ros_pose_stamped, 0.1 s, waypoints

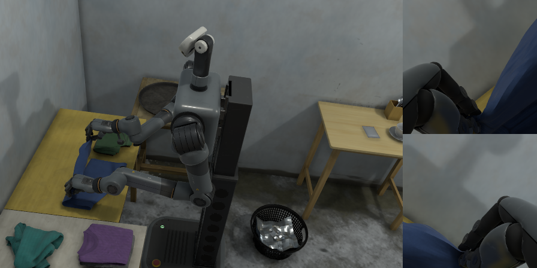R 508 -61 159, 53 -4 -85, 85 -6 53, 0, tips 16 38 123, 24 51 125, 6 51 126, -13 48 121. L 515 193 85, 53 -4 -85, -85 7 -53, 0, tips 15 -37 123, 24 -52 125, 6 -53 125, -13 -47 121. Base. Camera 63 1248 1384, -3 -76 -65, -99 -6 12
right_pose: {position: {x: 0.5084, y: -0.0605, z: 0.1588}, orientation: {x: 0.705, y: 0.653, z: 0.186, w: 0.203}}
right_gripper: {position: 0.0000}
right_thumb: {thumb_x: 0.0159, thumb_y: 0.0382, thumb_z: 0.1234}
right_index: {index_x: 0.0238, index_y: 0.0513, index_z: 0.1251}
right_middle: {middle_x: 0.0056, middle_y: 0.0512, middle_z: 0.1259}
right_ring: {ring_x: -0.0126, ring_y: 0.0478, ring_z: 0.1205}
left_pose: {position: {x: 0.5146, y: 0.1929, z: 0.0847}, orientation: {x: -0.650, y: 0.708, z: -0.201, w: 0.188}}
left_gripper: {position: 0.0000}
left_thumb: {thumb_x: 0.0148, thumb_y: -0.0367, thumb_z: 0.1234}
left_index: {index_x: 0.0239, index_y: -0.0522, index_z: 0.1255}
left_middle: {middle_x: 0.0056, middle_y: -0.0530, middle_z: 0.1255}
left_ring: {ring_x: -0.0126, ring_y: -0.0472, ring_z: 0.1207}
base: {forward: 0.0000, left: 0.0000, turn_left: 0.000}

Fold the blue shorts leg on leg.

right_pose: {position: {x: 0.5073, y: -0.0610, z: 0.1580}, orientation: {x: 0.705, y: 0.653, z: 0.186, w: 0.204}}
right_thumb: {thumb_x: 0.0236, thumb_y: 0.0787, thumb_z: 0.1001}
right_index: {index_x: 0.0219, index_y: 0.0256, index_z: 0.1111}
right_middle: {middle_x: 0.0056, middle_y: 0.0365, middle_z: 0.1168}
right_ring: {ring_x: -0.0122, ring_y: 0.0486, ring_z: 0.1205}
left_pose: {position: {x: 0.5142, y: 0.1931, z: 0.0842}, orientation: {x: -0.649, y: 0.709, z: -0.199, w: 0.190}}
left_thumb: {thumb_x: 0.0234, thumb_y: -0.0786, thumb_z: 0.0996}
left_index: {index_x: 0.0219, index_y: -0.0247, index_z: 0.1103}
left_middle: {middle_x: 0.0056, middle_y: -0.0384, middle_z: 0.1173}
left_ring: {ring_x: -0.0122, ring_y: -0.0485, ring_z: 0.1213}
